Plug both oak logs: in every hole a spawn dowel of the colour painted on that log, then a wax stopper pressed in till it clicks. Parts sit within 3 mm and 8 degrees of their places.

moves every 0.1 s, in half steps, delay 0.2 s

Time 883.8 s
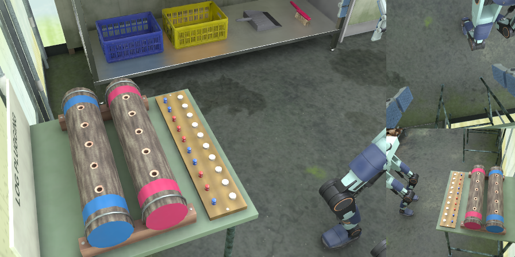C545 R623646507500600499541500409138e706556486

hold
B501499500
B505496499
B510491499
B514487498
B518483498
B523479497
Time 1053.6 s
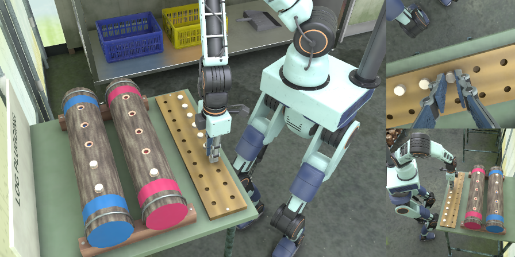C545 R514708434500600500535500407018e516571493

R454424482
R437426474
R426432468
R419438466
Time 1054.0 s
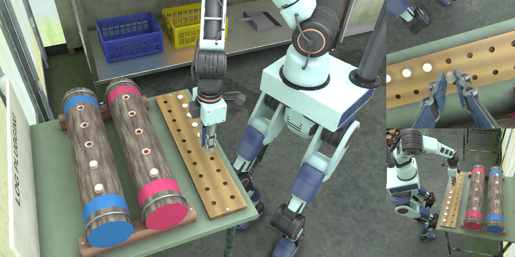C545 R506693432500600500536500407018e521567499

R414442464
R413450462
R411458463
R414466464
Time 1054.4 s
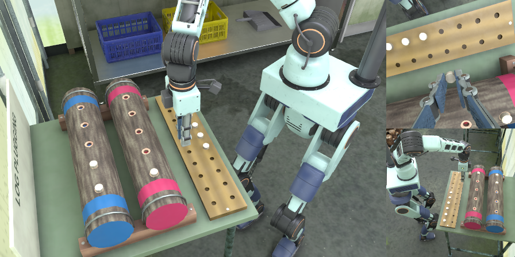C545 R488680424501600500536500407018e517571496

R426484468
R440504475
R463516485
R487520495
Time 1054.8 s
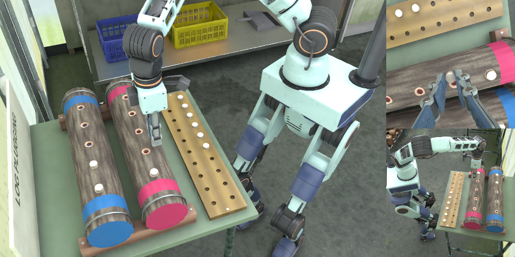C545 R471674417501600500536500407018e510578489

R497512499
hold
hold
R500506500
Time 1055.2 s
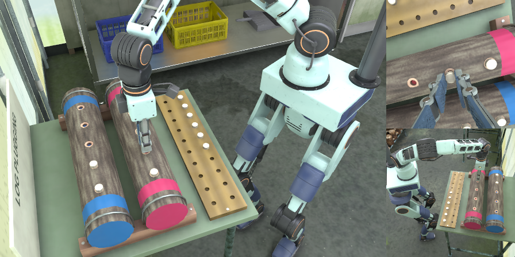C545 R468677415500600500536500407018e508579488

R500512500
R500516500
R500516500
R500518500
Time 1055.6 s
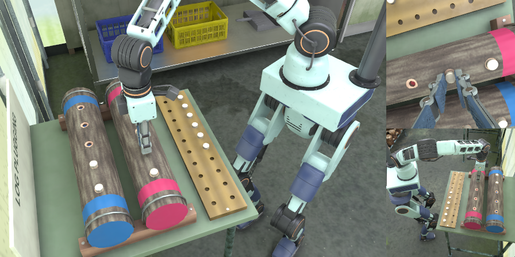C545 R468680415500600500536500407018e508580488

R500522500
R500528500
R500536500
R500538500
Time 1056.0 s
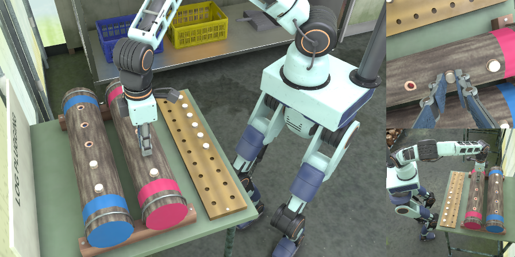C545 R468681415499600500535500407018e507581488

hold
R500524500
R500512500
R500504500
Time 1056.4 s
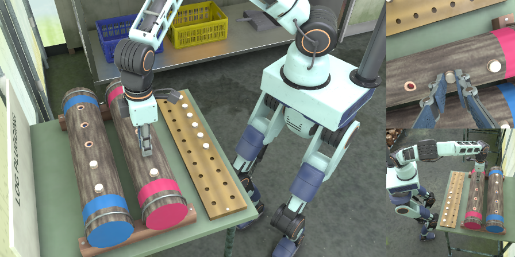C545 R468681415499600500535500407018e507581488

R500496500
hold
hold
R500496500500500500511
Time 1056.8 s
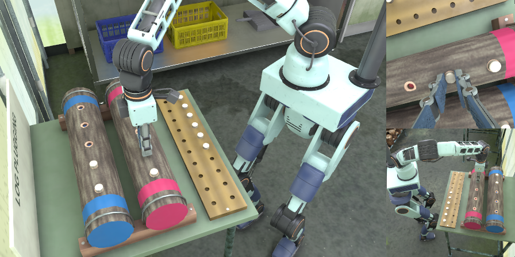C545 R468681415500600500535500406018e508581488

hold
hold
hold
R500494500500500500503
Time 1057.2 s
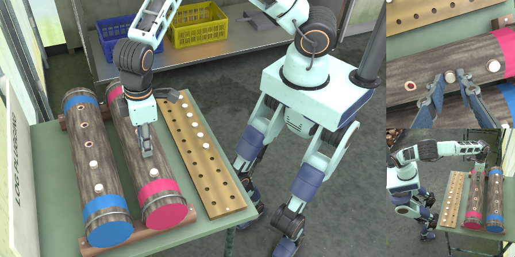C545 R468681415500600500535500406029e508580488

R503482501
R515478511
R537482528
R556498542
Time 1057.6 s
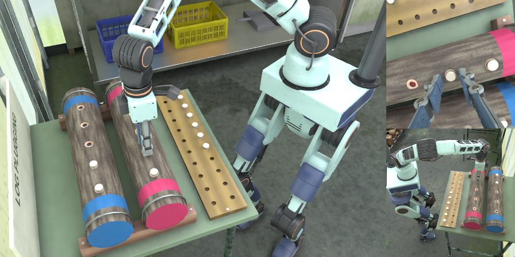C545 R469678416500600500535500406032e509578490

R569522552
R574542554
R575550556
R572552553e523492536
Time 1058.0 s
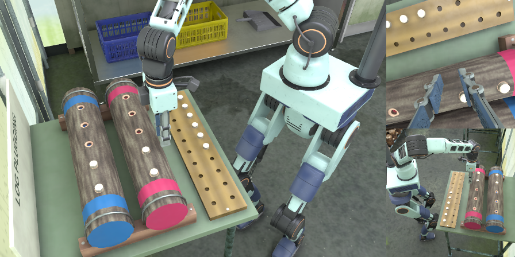C545 R483681427499600500535500406032e517571498

R570554553e519496529
R566558550
R563558548
R556556542
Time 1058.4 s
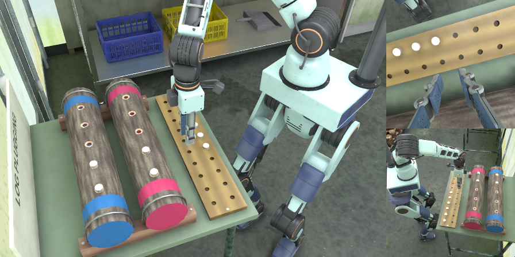C545 R499693438499600500535500406032e522569504

R543550532
R530540520
R515530511
R506518504
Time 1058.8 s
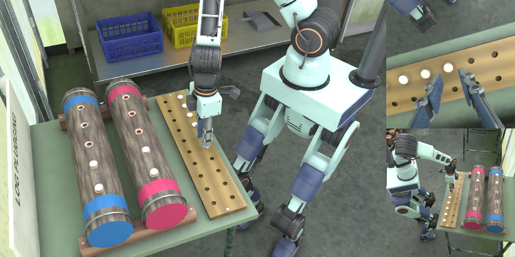C545 R509704446500600500535500406032e522569505

hold
hold
hold
R498510501
R498518501
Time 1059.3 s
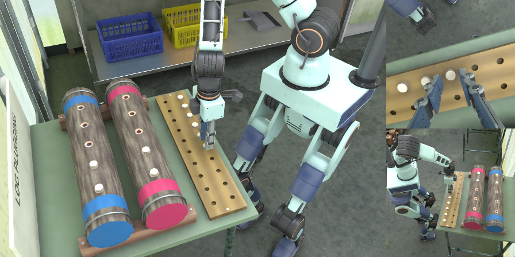C545 R510706446500600500535500406032e520571504

R500518500
R500512500
hold
hold
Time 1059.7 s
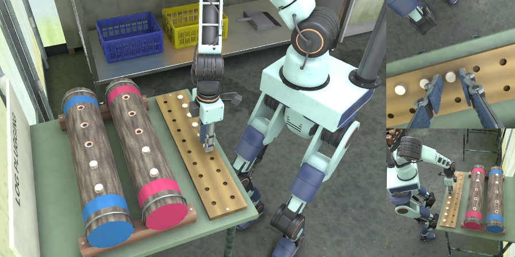C545 R509710446500600500535500406032e518573503

R500500500500500500468
hold
hold
hold
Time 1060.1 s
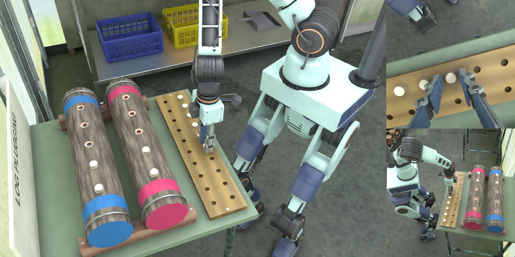C545 R509710446500600500535500406023e518573503

hold
hold
hold
hold
